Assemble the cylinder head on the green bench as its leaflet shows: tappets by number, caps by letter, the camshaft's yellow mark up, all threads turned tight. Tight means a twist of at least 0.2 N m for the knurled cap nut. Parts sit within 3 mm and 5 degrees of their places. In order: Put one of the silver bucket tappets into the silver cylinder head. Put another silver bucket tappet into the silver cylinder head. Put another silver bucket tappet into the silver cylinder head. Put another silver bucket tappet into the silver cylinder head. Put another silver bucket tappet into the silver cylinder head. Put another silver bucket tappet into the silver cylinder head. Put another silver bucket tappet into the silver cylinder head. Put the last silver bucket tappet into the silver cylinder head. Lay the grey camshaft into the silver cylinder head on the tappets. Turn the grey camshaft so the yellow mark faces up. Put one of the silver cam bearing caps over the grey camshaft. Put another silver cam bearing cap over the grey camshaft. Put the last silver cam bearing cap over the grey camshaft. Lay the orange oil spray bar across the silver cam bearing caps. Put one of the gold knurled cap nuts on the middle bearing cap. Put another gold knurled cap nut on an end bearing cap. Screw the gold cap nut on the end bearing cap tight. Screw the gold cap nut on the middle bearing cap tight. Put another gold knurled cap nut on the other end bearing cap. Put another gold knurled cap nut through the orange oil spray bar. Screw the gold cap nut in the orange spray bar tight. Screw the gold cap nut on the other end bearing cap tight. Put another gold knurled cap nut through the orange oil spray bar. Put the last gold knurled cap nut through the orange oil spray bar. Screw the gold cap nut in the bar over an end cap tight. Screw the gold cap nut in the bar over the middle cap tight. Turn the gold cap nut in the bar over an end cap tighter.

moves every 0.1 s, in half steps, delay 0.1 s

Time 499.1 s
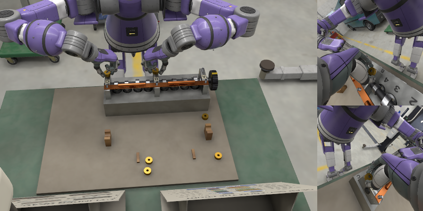C549 R449709473499600500587501550018t515531623i524565625m507564624r490540562e367667487 L496709476502600499597498475026t514472624i524431626m506433625r490460563e579671503

R499498502499610497500t500502500i500498500m500498500r500500501 L499498502498388504500t500497501i500506500m500504501r500500503
R502498501499604497500t500499500i500501500m501501500 L499498502498396504500
R502498501499558497500t500499500i500502500m501502500 L497498501498442504500t500495500i500503500m500505500e509484519
R501498498501484498500t501498500i500502500m500502500 L498500499499516502500t501497499i499502499m500501499
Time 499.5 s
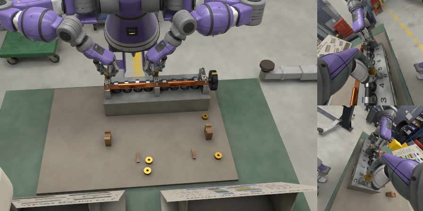C549 R449709473499600500597501477021t514529624i524566626m507565625r490540563e356664500 L496709477501600500588499547021t514471625i524435626m506436626r490460566e586667515

R499500497500424500500i500502500 L501500498500576500500t502492497i499503498m500502498r500500497e492524479
R502500496500396500500 L502500496502604501500t501490497i499505498m500503498
R501502498500388500500t500499500m500501500r500500501 L499500497502612501500t500490497r500500497
R503502499503382499500t500498500i500501500m500502500r500500502 L498500499501618503500t499491498i499507499r500500497
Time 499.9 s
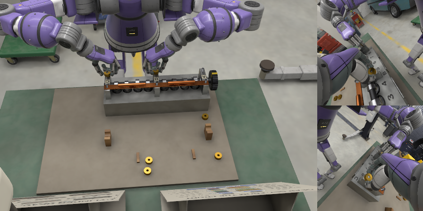C549 R449708473499600499595501530024t515528624i524568626m506566625r490540563e359666495 L496709476501600500600499496019t516469624i524434625m506437625r490460563e584670511

R501500498502384501500t500497501r500500502 L498500499499616502500m500504499e435516420
R503500499500384500500r500500502 L499500497500616500500r500500497e426504421
R502500501500382500500t500502501i500496500m500497501e589494434 L499500497501618498500t499494498i499505499m500503499e418490424
R502500501499384502500t500506500i500494500m500495500r500500501 L501500498501618498500t500499499i500502499m500501499r500500501
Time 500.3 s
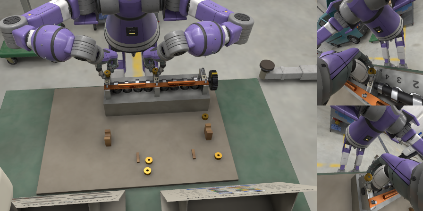C549 R450708473501600500543500590028t515525625i524569626m506568625r490540565e374668480 L496709476499600499565500424018t516468624i524434626m506436625r490460560e572673495

R503500499499404502500i500494500m500495500e576492457 L501498498501598498500t500501500i500500499m500500499
R501500498499484502500i499498499m500499499 L501500498499516497500t500502500i500499499m500499499e485496489
R498500499498566504500t501506498i499496498m500498498r500500499 L503500499499434497500t500503500i500498500m500499500
R497500501499608502500t501510497i498494498m500495498r500500497e421498550 L504498502498392499500t500503500i500498500m500498500e580494562
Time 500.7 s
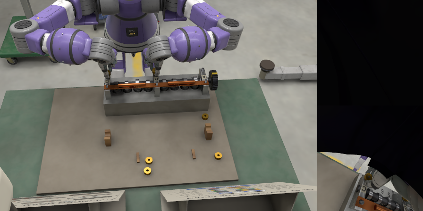C549 R450709473501600500507500600020t515530625i524565626m506565625r490540566e386667473 L496709476500600500532500405022t516470624i524432625m506434625r490460561e561672486

R498500499500606500500 L502498501500392500500t500503500
R498500499501570498500i499494499m500495499r500500497 L500500500499428502500
Rr500500497 Lr500500501
R501500498t502510497 Lt500501500i500501500m500499500r500500502
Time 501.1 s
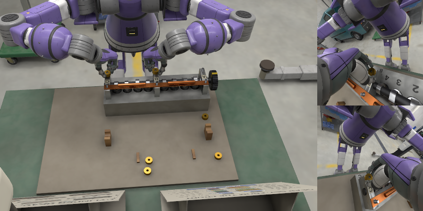C549 R449709473500600500562500579018t514531624i524564625m507564625r490540562e372667482 L496709476500600499580499440027t516473624i524430625m506432625r490460561e574672497

Rr500500497 Lt500502500r500500503
R500500500500510500500 L500500500502488501500r500500503
R500500500499550502500i499494498r500501497e466492533 L502500501500448500500e530492535
R500500500499592502500 L502500501500408500500
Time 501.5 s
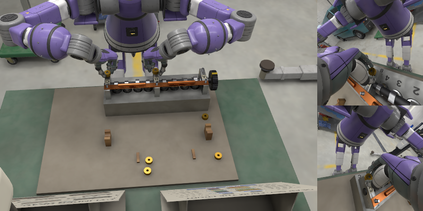C549 R450709473500600500566500575018t515531624i524564626m507564625r490540559e371667483 L496709476500600500584500445028t515475624i524431625m506432625r490460565e575672498

R499500502500614500500 L501498503500388500500r500500501e557478578
R499500502501616498500t501506499i499496499m499497499 L500498504500386500500t500498500i500503500m500503500
R499500502501610498500t500502500i500499500m500499500 L499498502499390502500t500497500i500505500m500504500
R499500502498596499500t501500500i500501500m500501500r500500501 L499500502499402502500i500505500m500504500
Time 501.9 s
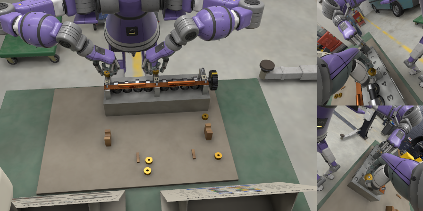C549 R449709473499600500600501506018t515530624i524564625m506564625r490541557e359665496 L496709477502600500598498520026t516474624i524433625m506433625r490460566e584668511

R500498500498540499500t501499500i500502500m501502500 L498498499499458502500t499497501i500505500m500504500
R500500500500470500500t501499500i500503500m500502500 L499500497499530502500i499500500
R500502496502416501500t500498500i500503500m500502500 L502502496500584500500t500496500m500503500
R502502496502394501500t500497500i500503500m500503500 L502502496500606500500t500497499i499503499m500501500
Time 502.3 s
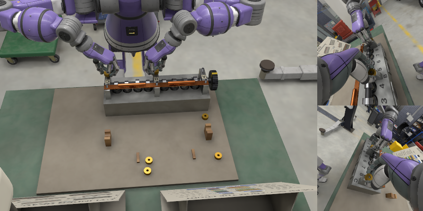C549 R449709473499600499600501494022t515529624i524567625m507567625r490541558e356665500 L496709477501600499595499531021t515472625i524435626m506437625r490460566e586667515

R501500498503384499500 L501500498502616501500t501493498i499508498m500502499r500500498
R502500501501382498500t500498500m500501500r500499503 L500500500502618501500t501491497i499511497m500503498r500500497
R503500499500382500500r500499505e578508423 L500500500500618500500m500504498
R503500499499382502500t500499500r500499506 L500500500500618500500r500500497e426508421
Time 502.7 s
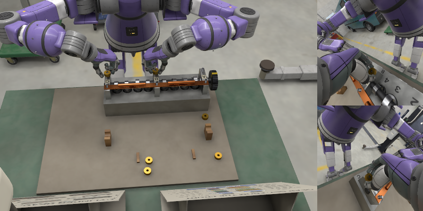C549 R449709473501600499572500569028t515526624i524569625m507569625r490541560e366668487 L496709476500600500588500452018t515469624i524435626m506438625r490460564e579672503

R503498499501384503500t500505500i499495500m500495500r500500505e590488437 L501500498500616500500t501496499i499506499m500502499r500500499e421494427
R502498501499384502500t500505500 L503500499498616499500t500499500i500501500m500501500r500500501
R502500501499418502500i500495500m500495500e561494466 L503500499498580499500t500501500i500499500m500499500
R500500500499504502500t500500499i500499500m500499500 L503500499499496497500t500502500i500499500m500499500
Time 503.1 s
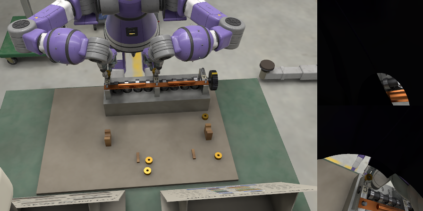C549 R450709473501600500499500600021t515529624i524565626m507566626r490540566e384668474 L495709476499600500525500403019t514469624i524434626m506437625r490460563e563673487

R500500500499580502500t500505498i500498499m500497498r500500499e443494534 L504500500499422497500t501503500i500498500m500498500e554494540
R498502499499610502500t501509497i499496498m499495497r500500497 L504500500498388499500t501503500i500498499m500498499
R498500499500616500500t501510498i499495499e415496563 L503500499500382500500i500498499m500498499e586488578
R498500499500618500500i499495499r500500497 L502500501500380500500t500501500
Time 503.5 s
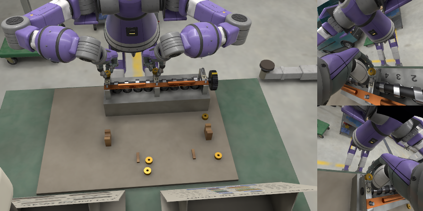C549 R449709473500600499548501588019t515531623i524565625m506565625r490540564e377667478 L496709476500600499570499428025t515472624i524431626m506434625r490460564e569672492

R499498502501620498500r500500497e418490580 L500500500499380502500t500501500m500498500
R499500502501618498500i499494498m500495499 L499500502499380502500r500500501
R500500500501616498500t501505499i499497499m500497499r500500499 L501500503499384502500t500497501i500504500m500503501r500500503
R500498500499608497500t500501500i500499500m500499500r500500501 L499498502498390504500r500500502
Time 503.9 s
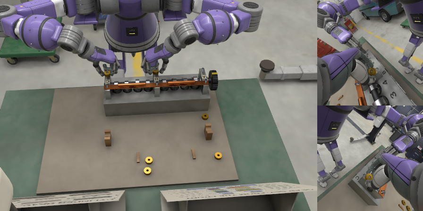C549 R449709473499600500597501523018t515531624i524565625m506564625r490540561e361666493 L496709476502600500600498503027t515473624i524430625m506432625r490460564e583669508

R500498500499594497500t500499500i500501500m500501500r500500502 L499498502498406504500i500505500m500504500e519478537
R500500500501528498500t500499500i500502500m500502500 L498498499498472504500t500496500i499505500m500504500
R501500498500456500500t500498500i500503500m500503500 L499498497499544502500t500497499i499501500m500501500
R502502496500410500500i500503500 L500502496500590500500t500493498i499502499m500502499r500500499e486530467
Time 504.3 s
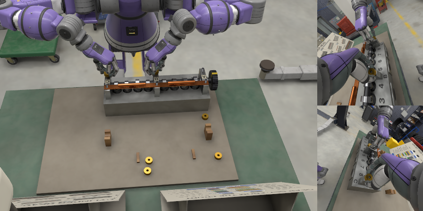C549 R449709474500600500598500482022t515529624i524567625m506566625r490540562e355664501 L496709477501600500590500543020t515471625i524435626m506437625r490460566e586666515

R502500496500392500500t500498500 L501502498500608500500t500489496i499504498m500503498r500500497
R501500498502384501500t500498500r500500501 L498500499500616500500t500489497i499506498m500504498
R500498500502384501500t500498500r500500502 L498498499500616500500i499507498r500500497
R502500501502384501500t501498500r500500502 L498500499502616501500m500504499r500500497
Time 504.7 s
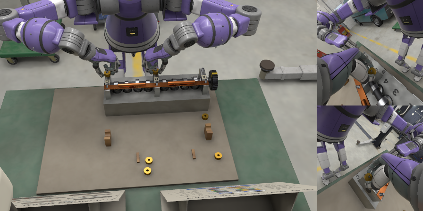C549 R449709473500600499583501555026t514527624i524569625m506568625r490540563e364667490 L496709476501600499595499468018t515468624i523434625m506437625r490460563e581671506

R502500501500382500500r500500502e587500429 L500500500502618501500e426500425
R504500500500380500500t500504500i500495500m500495500r500500502e591488438 L500500500500620500500t500496499i500504499m500502499r500500499e418488428
R503500499499384502500 L500498500498616499500t501500500i500499500m500500499r500500502
R502500501501434503500i500495500m500495500 L503498499498566499500t500501500m500499500
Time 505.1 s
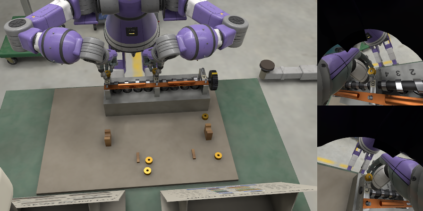C549 R450709473502600500515500599023t515528624i524567625m506566625r490540566e380668476 L496709476499600500540500408018t515468624i524433625m506437625r490460561e566673490

R500500500501520503500t500501500i500499500m500499500e488496508 L503500499501478498500t500502500i500499500m500499500e514496508
R497500501499588502500t501503499i499498499m500498499r500500499 L504500500501410498500t500502500i500498500m500498500
R497500501499614502500t501507498i499496499m500496498r500500497e414496556 L504500502498384499500t500503500i500498500e582496567
R498500499500620500500t501510497i499495498m500494497 L502500501498378499500m500499499
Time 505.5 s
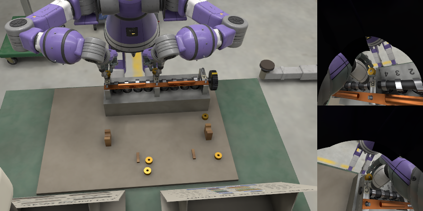C549 R449709473500600499533500595020t515530624i524565625m506565626r490540566e381668476 L496709476500600500556500417023t515470624i524431625m506434625r490460563e565672489

R500498500500622500500i499495499m500495498r500500497e414494575 L502500501499378502500i499500500e578486585
R500498500500620500500i499494499m500494498r500500497 L499500502501382503500t500501500i500502500m500499500
R500498500500618500500 L499498502499382502500t500502500m500499501r500500502
R500498500499614497500t500504499i500497499m500497499r500500499e445488569 L499498502499386502500t500496500i501505500m501503501r500500503
